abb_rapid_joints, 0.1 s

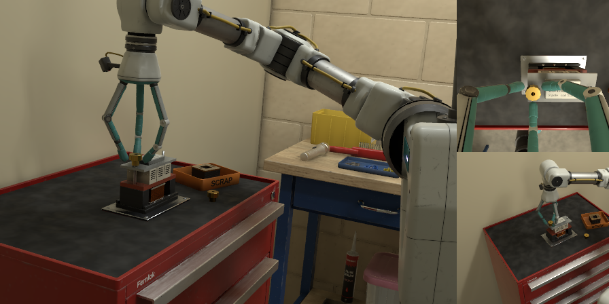R joints 114 42 -87 104 108 -102 -165, 576 -171 119, 1 0 -100, -66 -75 -1, 33, tips 0 -23 199, 20 12 199, -19 12 199. Torso joints 295. Base. Camera 154 866 392, 22 -95 -22, -97 -24 7
MoveAbsJ [114.3,42.2,-86.9,104.2,108.0,-101.8,-164.5], vmax, fine, tool0;
g_MoveTo 32.8;
Set_thumb [0.0,-22.8,199.4];
Set_index [19.5,11.7,199.4];
Set_middle [-19.5,11.8,199.5];
Set_torso [295.4];
Set_base [0.0,0.0,0.0];

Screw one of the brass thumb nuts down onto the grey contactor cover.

MoveAbsJ [114.3,42.2,-86.9,104.1,108.0,-101.8,-164.7], vmax, fine, tool0;
g_MoveTo 29.9;
Set_thumb [0.0,-19.8,199.4];
Set_index [17.5,9.7,199.4];
Set_middle [-17.5,9.8,199.5];
Set_base [-0.1,-0.1,0.0];
